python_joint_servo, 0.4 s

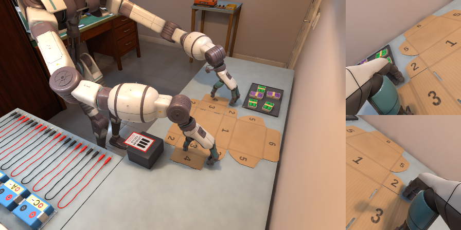R joints 85 32 -60 54 57 -62 15, 950 -321 869, -16 -1 -99, 99 6 -16, 91, tips 21 3 153, 30 114 154, 6 114 154. L joints 82 21 -59 64 40 -73 40, 922 107 869, -16 -1 -99, -98 -6 16, 90, tips 21 -3 153, 30 -113 154, 6 -114 154. Torso joints 495. Base. Camera 1125 -866 1582, -36 66 -66, 88 47 -1
right.servo_j([1.482, 0.561, -1.053, 0.943, 0.989, -1.076, 0.258])
right.gripper.move(0.091)
right.move_thumb(0.021, 0.003, 0.153)
right.move_index(0.030, 0.114, 0.154)
right.move_middle(0.006, 0.114, 0.154)
left.servo_j([1.427, 0.360, -1.029, 1.122, 0.692, -1.267, 0.702])
left.gripper.move(0.090)
left.move_thumb(0.021, -0.003, 0.153)
left.move_index(0.030, -0.113, 0.154)
left.move_middle(0.006, -0.114, 0.154)
torso.move(0.495)
base.move(0.000, 0.000, 0.000)

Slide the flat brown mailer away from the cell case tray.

right.servo_j([1.453, 0.587, -1.059, 1.064, 0.939, -1.120, 0.397])
right.gripper.move(0.090)
right.move_thumb(0.022, 0.003, 0.153)
right.move_index(0.031, 0.113, 0.155)
right.move_middle(0.006, 0.113, 0.154)
left.servo_j([1.417, 0.392, -1.017, 1.132, 0.725, -1.246, 0.637])
left.move_thumb(0.022, -0.003, 0.153)
left.move_middle(0.005, -0.114, 0.154)
